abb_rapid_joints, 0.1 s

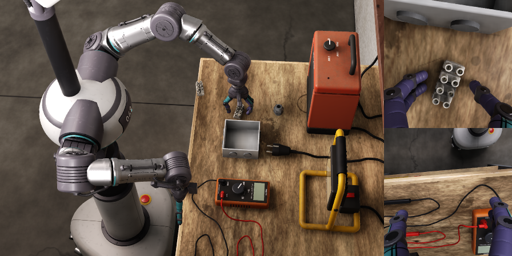R joints 166 36 12 102 -39 -74 -73, 305 -274 122, 0 0 -100, 0 100 0, 83, tips 0 -50 96, 8 49 97, -8 49 97. L joints 127 4 21 72 -12 -54 19, 423 95 11, 3 -17 -98, -100 -5 -2, 45, tips 0 29 96, 8 -27 97, -8 -28 96. Torso joints 268. Camera 483 -949 1492, -11 55 -83, 99 11 -6
T_ROB_R: MoveAbsJ [166.2,36.3,11.6,101.7,-39.4,-74.2,-73.2], vmax, fine, tool0;
T_ROB_R: g_MoveTo 83.2;
T_ROB_R: Set_thumb [0.0,-49.9,96.1];
T_ROB_R: Set_index [7.6,49.0,96.9];
T_ROB_R: Set_middle [-7.6,49.0,96.9];
T_ROB_L: MoveAbsJ [126.8,3.7,20.9,72.2,-11.6,-53.9,19.0], vmax, fine, tool0;
T_ROB_L: g_MoveTo 44.8;
T_ROB_L: Set_thumb [0.0,28.9,96.1];
T_ROB_L: Set_index [7.6,-26.8,96.8];
T_ROB_L: Set_middle [-7.6,-27.7,96.4];
Set_torso [268.2];

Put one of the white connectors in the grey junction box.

T_ROB_R: MoveAbsJ [166.1,36.3,11.7,101.5,-39.4,-74.2,-73.2], vmax, fine, tool0;
T_ROB_L: MoveAbsJ [126.4,3.5,20.9,72.2,-11.6,-53.4,19.2], vmax, fine, tool0;
T_ROB_L: g_MoveTo 25.6;
T_ROB_L: Set_thumb [0.0,17.8,96.1];
T_ROB_L: Set_index [7.6,-16.1,96.8];
T_ROB_L: Set_middle [-7.6,-16.7,96.4];
